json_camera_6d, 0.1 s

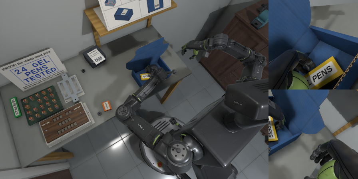R 348 -223 962, -5 40 91, -78 -59 21, 40, tips 15 19 125, 21 74 126, 4 74 126, -12 75 122, -28 77 110. L 133 -102 1049, -6 40 91, 17 91 -39, 60, tips 15 -9 125, 21 -83 126, 4 -83 125, -13 -84 122, -27 -83 109. Base. Camera 1668, 6 -40 -91
{"right": {"position": [0.348, -0.223, 0.962], "rotation": [-0.625, 0.701, -0.343, -0.779, -0.590, 0.214], "gripper": 0.040, "thumb": [0.015, 0.019, 0.125], "index": [0.021, 0.074, 0.126], "middle": [0.004, 0.074, 0.126], "ring": [-0.012, 0.075, 0.122], "little": [-0.028, 0.077, 0.110]}, "left": {"position": [0.133, -0.102, 1.049], "rotation": [0.984, -0.134, 0.119, 0.170, 0.905, -0.389], "gripper": 0.060, "thumb": [0.015, -0.009, 0.125], "index": [0.021, -0.083, 0.126], "middle": [0.004, -0.083, 0.125], "ring": [-0.013, -0.084, 0.122], "little": [-0.027, -0.083, 0.109]}, "base": [0.000, 0.000, 0.000]}

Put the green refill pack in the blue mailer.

{"right": {"position": [0.347, -0.223, 0.962], "rotation": [-0.625, 0.701, -0.343, -0.779, -0.589, 0.215], "gripper": 0.040, "thumb": [0.015, 0.019, 0.124], "index": [0.021, 0.074, 0.126], "middle": [0.004, 0.075, 0.126], "ring": [-0.012, 0.075, 0.122], "little": [-0.028, 0.077, 0.110]}, "left": {"position": [0.133, -0.102, 1.049], "rotation": [0.984, -0.134, 0.119, 0.170, 0.905, -0.390], "gripper": 0.062, "thumb": [0.015, -0.008, 0.125], "index": [0.021, -0.086, 0.126], "middle": [0.004, -0.085, 0.125], "ring": [-0.013, -0.086, 0.122], "little": [-0.027, -0.087, 0.109]}, "base": [0.000, 0.000, 0.000]}
